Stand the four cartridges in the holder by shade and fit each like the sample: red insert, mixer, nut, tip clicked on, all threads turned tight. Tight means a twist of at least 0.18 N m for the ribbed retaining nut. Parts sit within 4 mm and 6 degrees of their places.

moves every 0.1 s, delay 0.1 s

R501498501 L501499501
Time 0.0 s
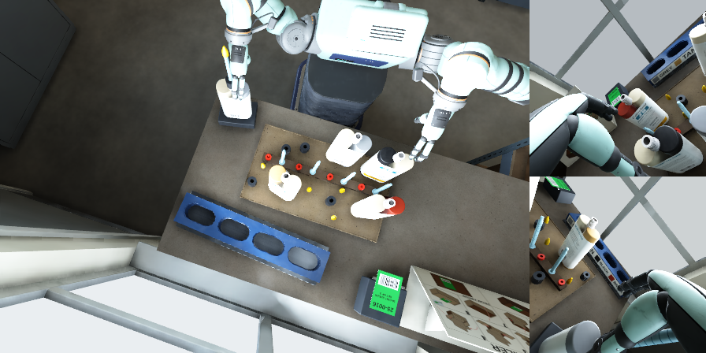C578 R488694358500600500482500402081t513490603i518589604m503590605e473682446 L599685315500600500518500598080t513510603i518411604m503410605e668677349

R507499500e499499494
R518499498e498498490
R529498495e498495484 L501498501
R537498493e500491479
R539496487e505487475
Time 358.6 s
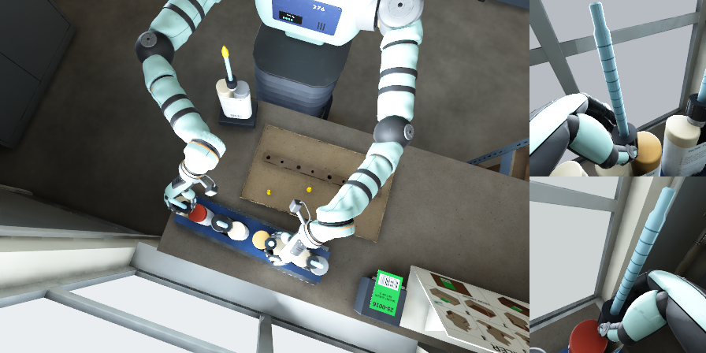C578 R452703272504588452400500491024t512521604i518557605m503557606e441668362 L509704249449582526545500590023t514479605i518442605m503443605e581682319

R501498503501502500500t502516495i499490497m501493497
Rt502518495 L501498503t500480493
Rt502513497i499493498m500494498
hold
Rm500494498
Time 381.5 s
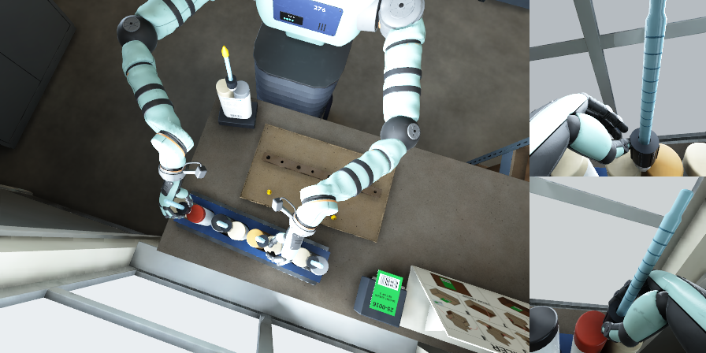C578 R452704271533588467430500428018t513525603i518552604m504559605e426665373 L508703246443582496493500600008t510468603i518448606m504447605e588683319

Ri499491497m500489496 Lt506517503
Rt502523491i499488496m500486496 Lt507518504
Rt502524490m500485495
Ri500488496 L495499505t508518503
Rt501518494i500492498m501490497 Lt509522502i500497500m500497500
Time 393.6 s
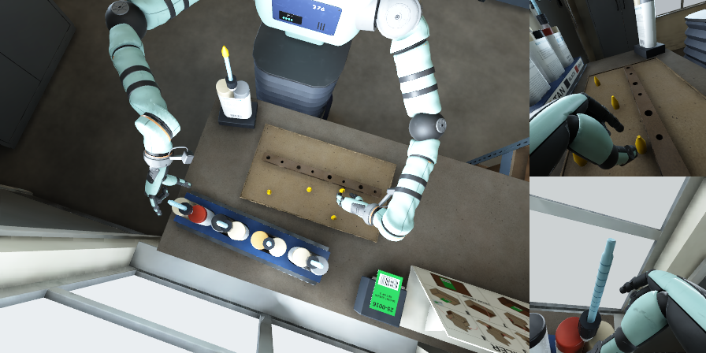C578 R447692276534588467430500428061t513489603i513589604m505536563e422659378 L570749288502587549600499496013t513479604i513442605m506463562e617704331

L499513510
L500514511
L500513509
L500511508
L500507506
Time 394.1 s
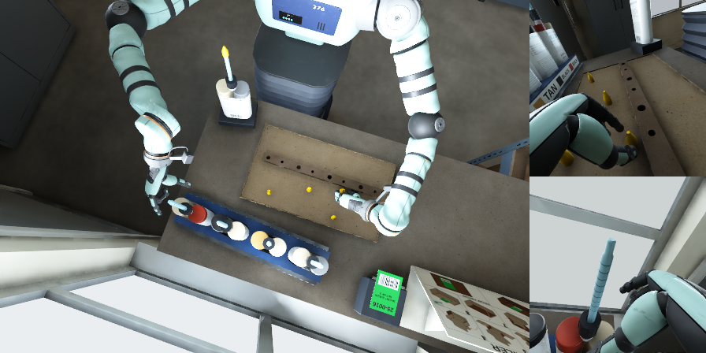C578 R447692276534588467430500428061t513489603i513589604m505536563e422659378 L569756292502588548600500495013t513479604i513442605m506463562e619709335

L500503504
hold
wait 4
Lt500499500i500499500
L500498501500499500500t500495500i500503500
hold
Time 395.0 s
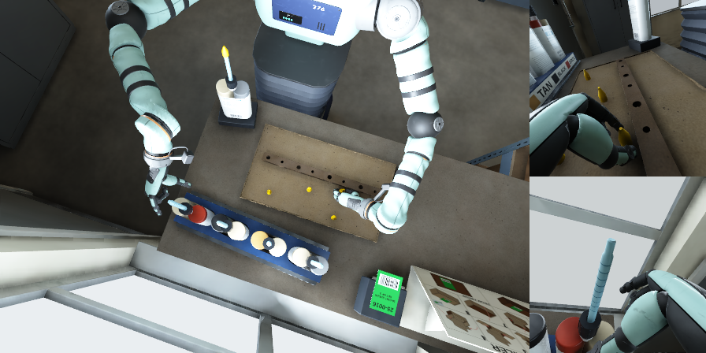C578 R447692276534588467430500428061t513489603i513589604m505536563e422659378 L569758293502588548600500496012t513478604i513443605m506463562e619709335

Lt500496500
Lt500496500i500503500
Lt500496500i500503500
Lt500496500i500503500
L500497502t500499500i500501500
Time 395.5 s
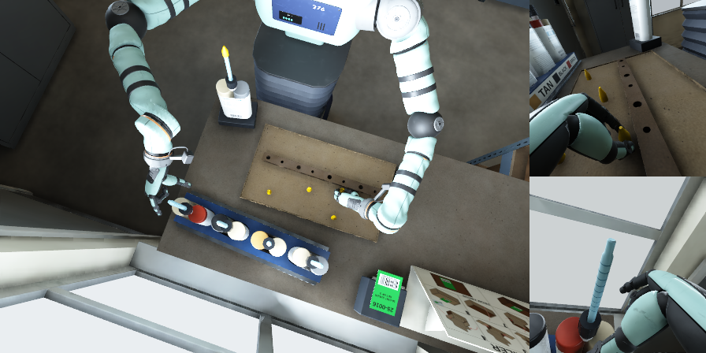C578 R447692276534588467430500428061t513489603i513589604m505536563e422659378 L570758293502588548600500496005t513472605i513446605m506463562e619709335

L500492501t500495498i501505498m500500499
L500485500t500491497i501510497m500500497
L498478497500497500500t501489496i502511497
L496472493500493500500t501489496m500500497
L493464487500487500500m500500497
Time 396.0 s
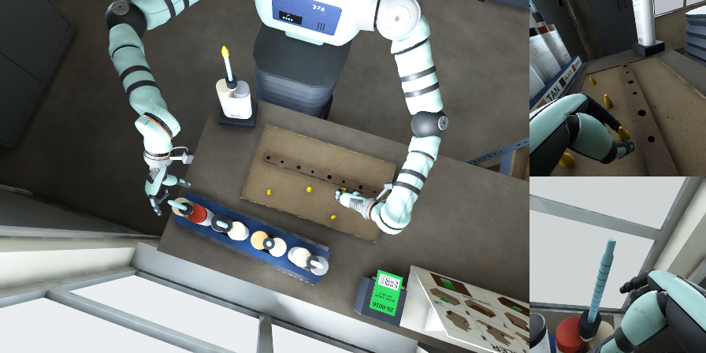C578 R447692276534588467430500428061t513489603i513589604m505536563e422659378 L569749291499588548600500501002t513471604i514448605m506463559e621706334

L490457481500482500500
L488453478500478500500i501511496m500500497
L487452477500475500500
L487452476500472501500
L488452476499470501500m500500498
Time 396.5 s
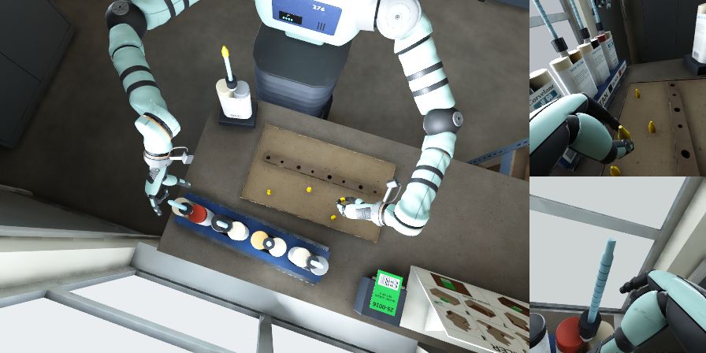C578 R447692276534588467430500428061t513489603i513589604m505536563e422659378 L562724278479588544590500543002t513471604i513448605m506463556e625696332

L488453476499470500500
L487453476500469500500
L486454476500468501500m500499498
L486454476499468501500
L486454476499468500500
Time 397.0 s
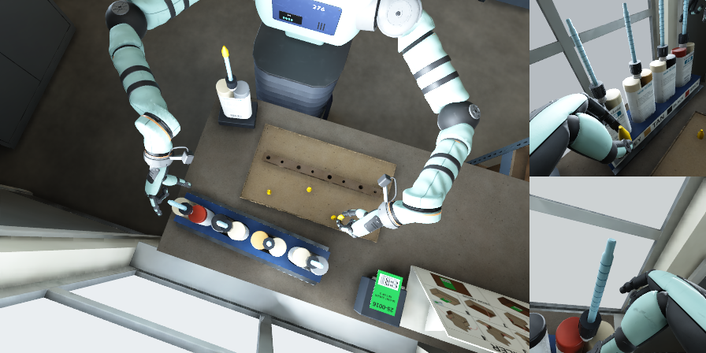C578 R447692276534588467430500428061t513489603i513589604m505536563e422659378 L554699263458588525551500586003t513471604i513448605m506462553e627682329

L485454476500469500500
L485454476499470500500
L484455475499471499500
L484455473499473499500
L483456473499476499500
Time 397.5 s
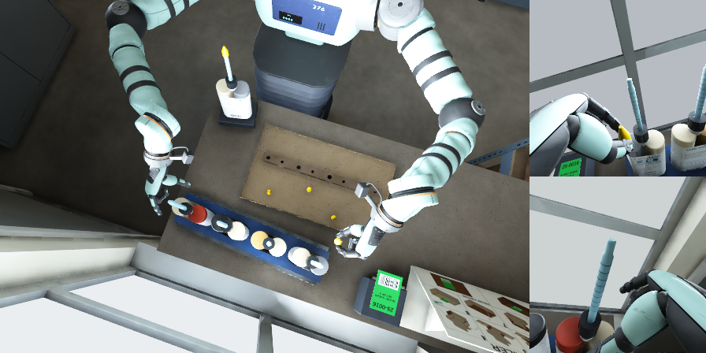C578 R447692276534588467430500428061t513489603i513589604m505536563e422659378 L546675248452588499498500600003t513471604i513448605m506462552e614666322

L484461475500480500500
L486468478499485499500
L491482486499490499500
L495496493499495499500
L498501497499498499500
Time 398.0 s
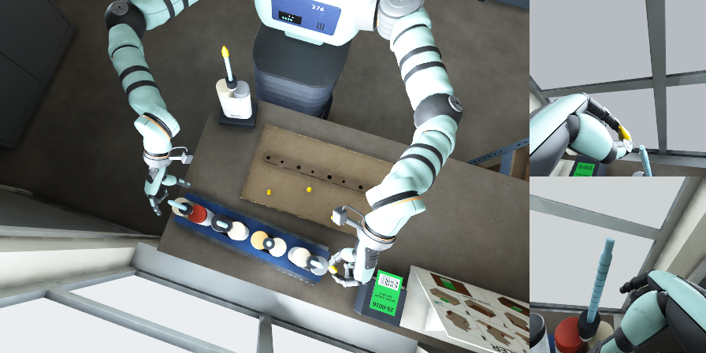C578 R447692276534588467430500428061t513489603i513589604m505536563e422659378 L540662237453587488474500597003t513471604i513448605m506462552e598655319

hold
hold
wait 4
L501499502
hold
hold
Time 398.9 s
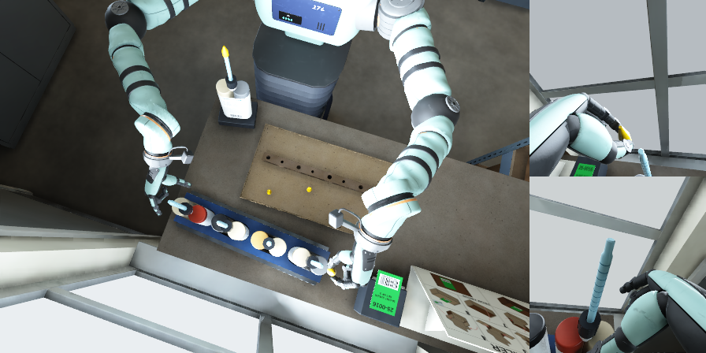C578 R447692276534588467430500428061t513489603i513589604m505536563e421659378 L540663236454588486473501596003t513471604i513448605m506462552e596655319

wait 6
L496500504
L492501507
L491501507
L492501506499500500500
L496502505
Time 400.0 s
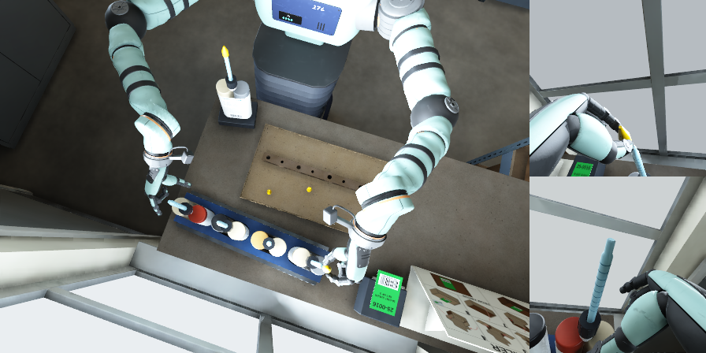C578 R447692276534588467430500428061t513489603i513589604m505536563e422659378 L536664238454588486473501596003t513471604i513448605m506462552e595656319

L500503503
hold
hold
hold
hold
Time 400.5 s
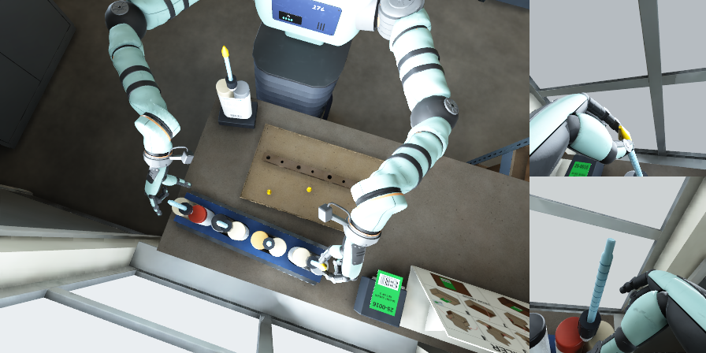C578 R447692276534588467430500428061t513489603i513589604m505536563e421659378 L536665238454588486473502596003t513471604i513448605m506462552e596657319

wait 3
L500500501
L500501501
L500502501
L500502502
L500501502
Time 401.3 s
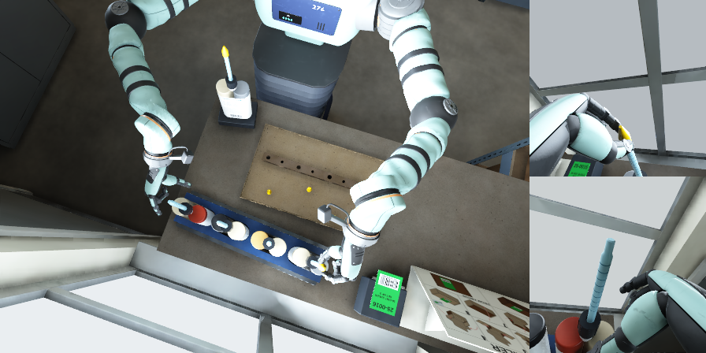C578 R447692276534588467430500428061t513489603i513589604m505536563e421659378 L535666238454588486473502596003t513471604i513448605m506462552e596658319

hold
L500500502
hold
hold
hold
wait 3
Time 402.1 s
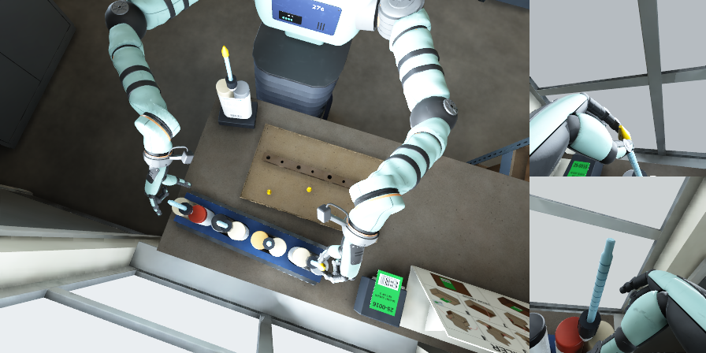C578 R447692276534588467430500428061t513489603i513589604m505536563e422659378 L535666238454588486473502596003t513471604i513448605m506462552e596658319

L500501501
L501502501
L501503501
L500503501
hold
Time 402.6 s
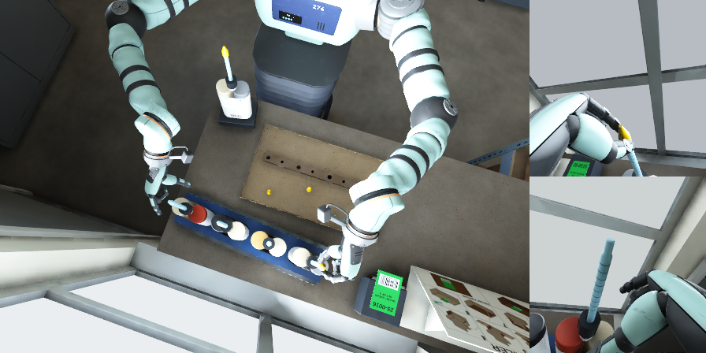C578 R447692276534588467430500428061t513489603i513589604m505536563e422659378 L535667238454588486473502596003t514471604i513448605m506462552e596659319

hold
hold
L500499501
hold
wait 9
R502499508500499500500t500504501i500497501 Lt500491498i501510497
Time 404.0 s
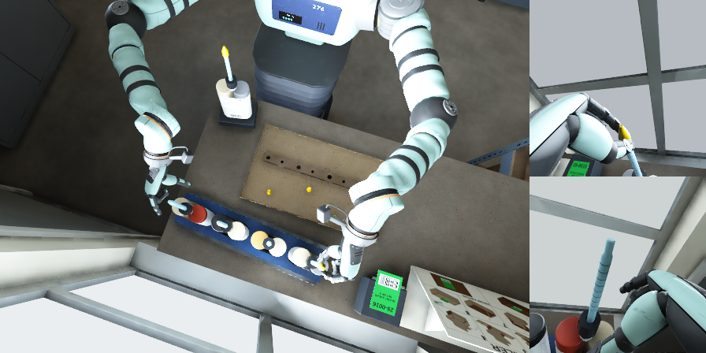C578 R447692276534588467430500428061t513489603i513589604m505536563e422659378 L535667238454588486473502596003t514471604i513448605m506462552e596658319

R504499515500498500500t500512502i500488502 Lt500496499i500504499
R507498521500496501500t500517501i500483501 Lt500500499i500499500
R511499524500494501500i500486500 Lt500501500
R516500526500492501500t500511500i500489500 Lt500501500i500498500
R522500526501490502500t500511500i500488500 L501497502t500502500i500498500
